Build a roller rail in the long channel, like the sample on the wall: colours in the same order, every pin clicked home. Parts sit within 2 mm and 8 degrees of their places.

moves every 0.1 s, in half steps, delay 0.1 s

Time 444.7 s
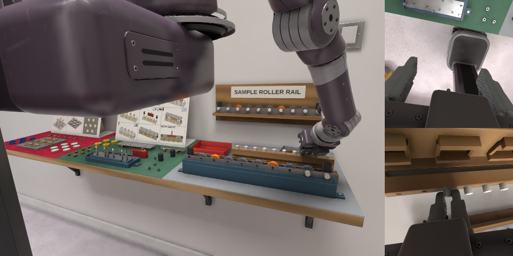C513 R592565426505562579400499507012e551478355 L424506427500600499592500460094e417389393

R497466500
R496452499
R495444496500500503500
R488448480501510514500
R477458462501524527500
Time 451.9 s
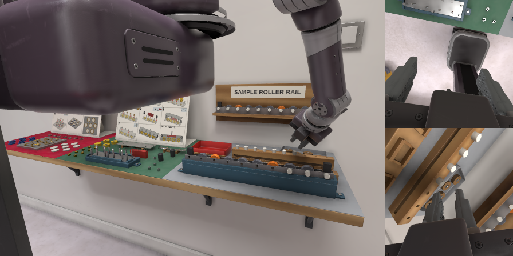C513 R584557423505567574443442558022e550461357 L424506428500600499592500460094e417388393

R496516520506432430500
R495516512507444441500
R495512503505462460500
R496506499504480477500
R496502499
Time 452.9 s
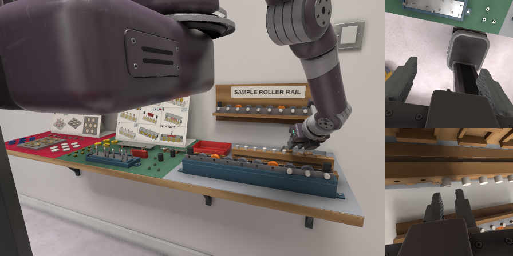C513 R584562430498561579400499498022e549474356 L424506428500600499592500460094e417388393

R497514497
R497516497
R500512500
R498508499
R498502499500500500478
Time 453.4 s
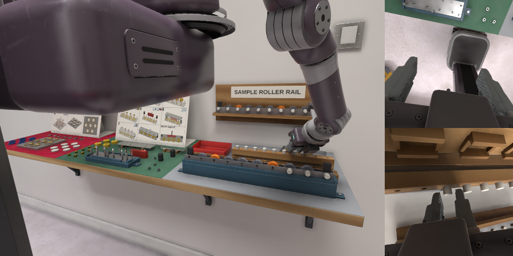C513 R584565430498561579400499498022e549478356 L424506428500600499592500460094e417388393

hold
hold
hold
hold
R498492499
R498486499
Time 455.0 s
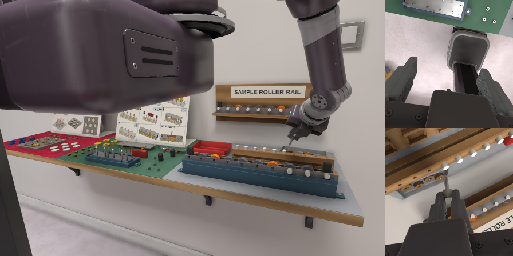C513 R578549418503565576416461537011e545456352 L424506427500600499592500460094e417388393

R463506438500582578500
R462510437500584578500
R457514436501584577500
R454516436502586575500
R452520436505588572500
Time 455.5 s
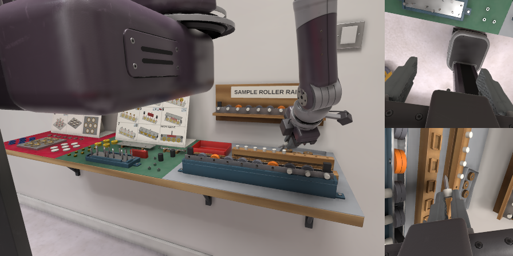C513 R569552402511570570504429570011e543446348 L424506427500600499592500460094e417388393

R450522438508588572500
R449526439510588569500e506502499 Le498500499
R448528444512590567500
R450534453513590566500
R454538464513590563500
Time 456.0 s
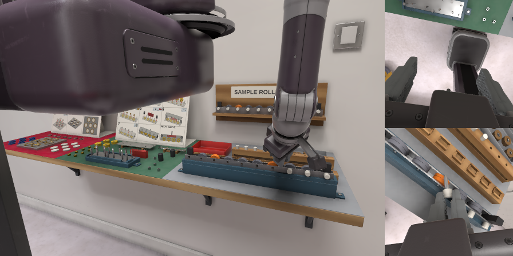C513 R556558386519575563588458523011e543445347 L424506427500600499592500460094e417389393

R467538480514582556500
R478534495513572547500
R489524504510550532500
R496512505504528517500
R499504502502510507500
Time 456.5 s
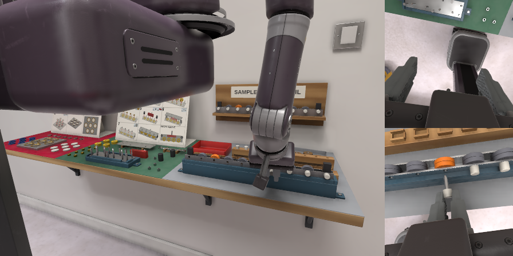C513 R550567383524579557593499462011e541452353 L424506428500600499592500460094e417389393

hold
R498498499500500500500
hold
hold
R500498503
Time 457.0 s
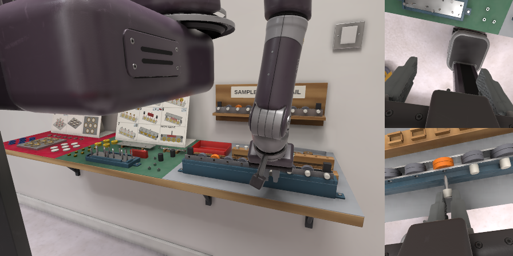C513 R550567384524579556592500460011e541453354 L424506427500600499592500460094e417389393

R503498505
R504498511
R506498515
R507498519
R509498520
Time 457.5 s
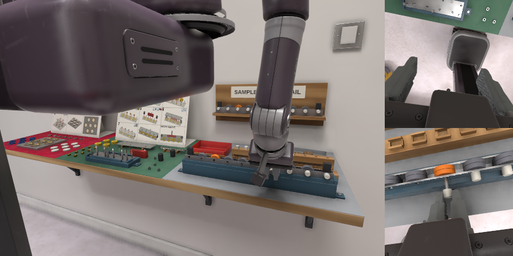C513 R551567387524579556592500460011e541453355 L424506428500600499592500460094e417389393

R511498525
R511498525
R511496525
R512496526
hold
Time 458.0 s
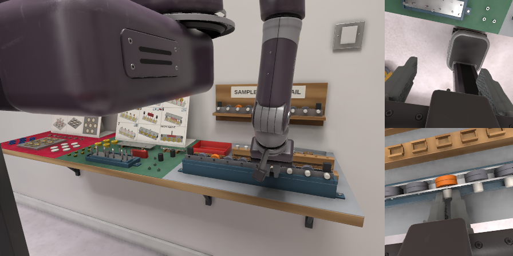C513 R553567391524580555591500459011e540452358 L424506427500600499591500460094e417389393

hold
R505498509
R502498504
R500498500
R498498496
hold
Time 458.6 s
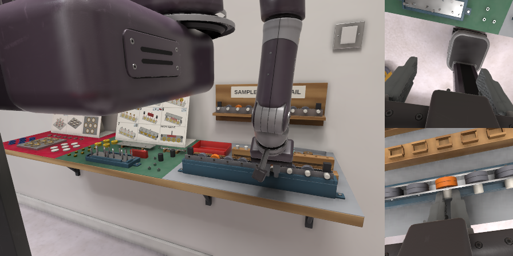C513 R553567391524579556592500460011e540452358 L424506427500600499592500460094e417389393

hold
hold
hold
R498496496
R497496495
hold
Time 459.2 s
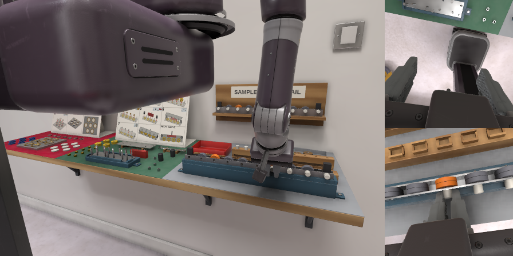C513 R553567390524579556592500460011e540453358 L424506428500600499592500460094e417388393

hold
R497498495500500500510
hold
hold
hold
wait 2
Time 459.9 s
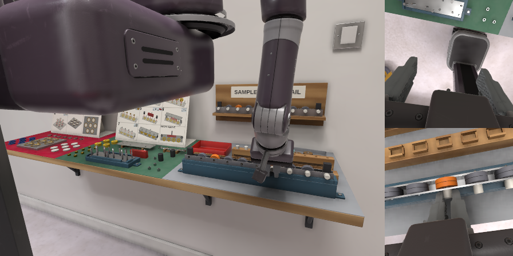C513 R553567390524579557592500460011e540453357 L424506428500600499592500460094e417388393

hold
R498496499
R498494496
R496488489
R494484485500494497500
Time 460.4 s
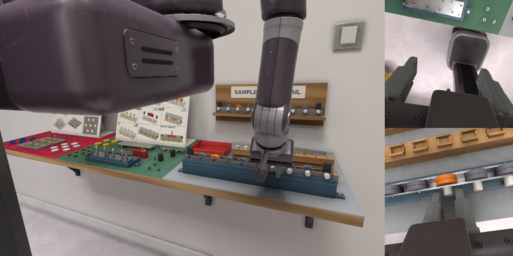C513 R552567389524579556592500460021e540452357 L424506428500600499592500460094e417389393

R497476485497478487500
R505470491492460475500
R519468508489436460500
R532470530487418447500
R541476547486410442500
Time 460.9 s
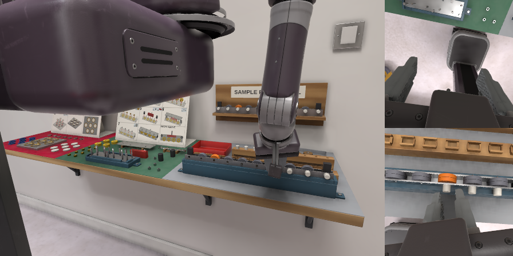C513 R554560388522577559598482489021e542447353 L424506427500600499592500460094e417389393

R545480558489408439500
R549484567490408437500
R551486574493410434500
R548490579495412431500
R546492580498414431500
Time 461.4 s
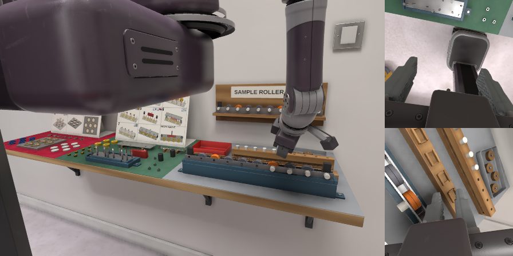C513 R566556405512574567549437561021e545447354 L424506428500600499592500460094e417389393

R538496576499414429500
R532500568501414428500
R524504559503416427500
R517506551506416424500
R509510542509418424500
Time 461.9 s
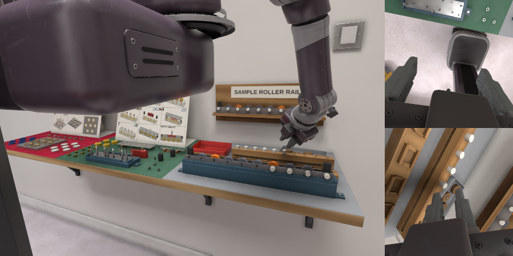C513 R576556424502569573450438560021e547457359 L424506428500600499592500460094e417388393

R504512532512420424500
R498514522512430429500
R495514512512440439500
R493512505509460458500
R494508501506478477500
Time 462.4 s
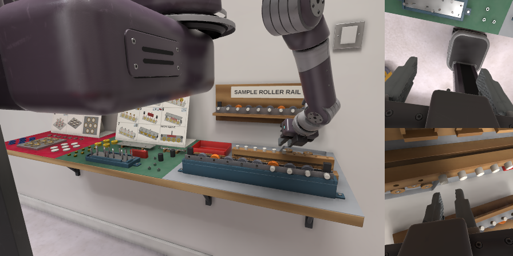C513 R577560432493563578401488500021e547471359 L424506428500600499592500460094e417388393

R494502498503490490500
R498498499
hold
hold
hold
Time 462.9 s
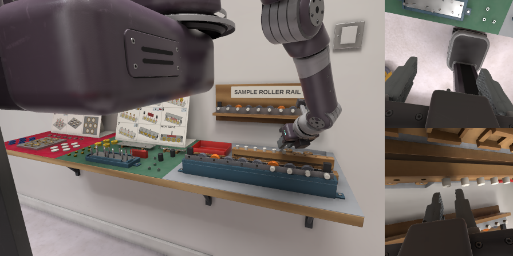C513 R577562433491561579401499489021e547474358 L424506428500600499592500460094e417388393

hold
hold
R497498500
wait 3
R498506499
R498514499
R498516499
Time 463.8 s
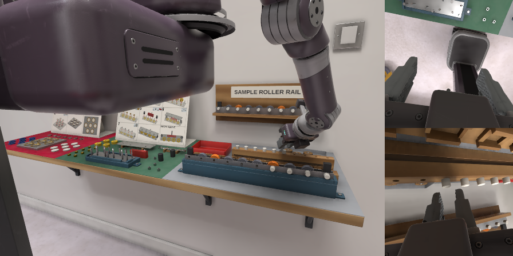C513 R577562433491561579401499489021e547474359 L424506427500600499592500460094e417388393

R500512497
R500506497
R498502499500500500478
hold
hold
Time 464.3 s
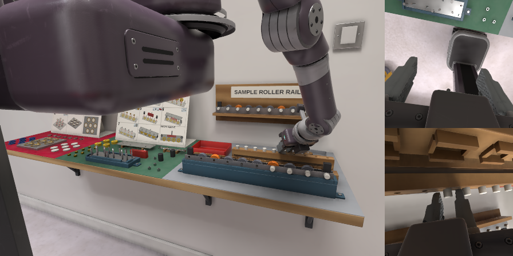C513 R577565433491561579401499489021e547477359 L424506427500600499592500460094e417388393

hold
hold
hold
hold
R498494499
R497488497
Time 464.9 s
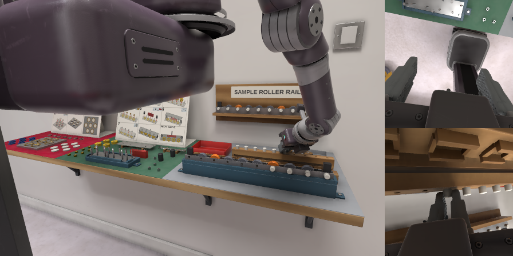C513 R577565433491561579401499489012e547477359 L424506427500600499592500460094e417388393

R497478497
R498470499
R498458499
R495452496499500502500e493462496 Le500500500
R487454484498506506500
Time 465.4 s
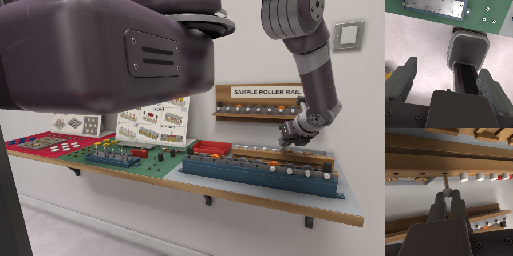C513 R577559433491561579401499490012e547471358 L424506428500600499592500460094e417388393

R476462472497514516500
R470474462494528532500
R468484455493544546500
R469492450491560560500
R468498447489572572500
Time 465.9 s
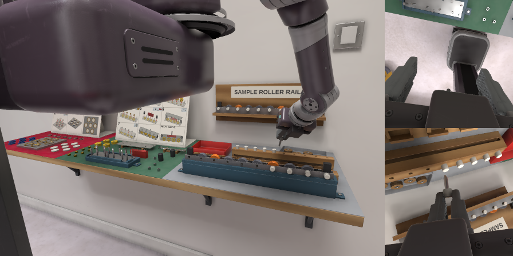C513 R570551424496563577405473516012e543458355 L424506427500600499592500460094e417389393

R468502447491580576500
R465506445493582577500
R464510444496584577500e497468497 Le498500499
R462510442497586576500e500470500 Le498500499
R459512443499588572500
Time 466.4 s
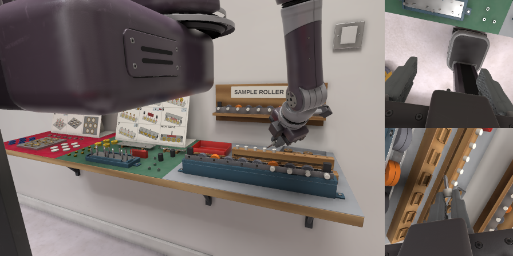C513 R562552410505569572476431568012e540448352 L424506427500600499592500460094e417389393

R455516442501588571500
R452518442504590571500e499490507 Le498500499
R451520443505590569500
R450522448507592566500
R447526451510592563500
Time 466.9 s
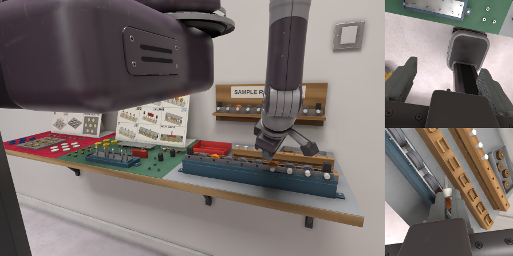C513 R550557394515575565572447545012e539444353 L424506427500600499592500460094e417389392

R451530462512590560500e491526529 Le498500499
R456532471514586556500e488532537
R472532487513572547500e485532537
R484528500510558535500e483528530 Le499500502
R493518505508538522500
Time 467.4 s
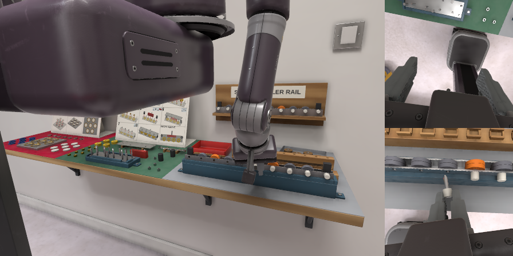C513 R541564387522578558597488478012e535451360 L424506428500600499592500460094e417389392

R496510505505520512500
R499504502502508504500
hold
R500498497500500500500
hold
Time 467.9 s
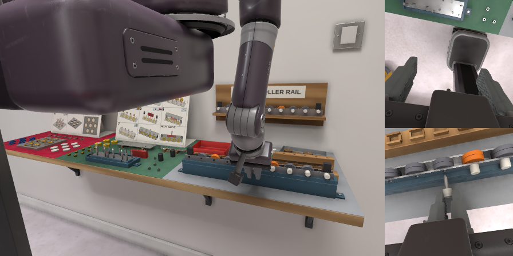C513 R540567388525579557592500460012e533454363 L424506427500600499592500460094e417389392

hold
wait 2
R500498503
R503498505
R505498509
R507498516
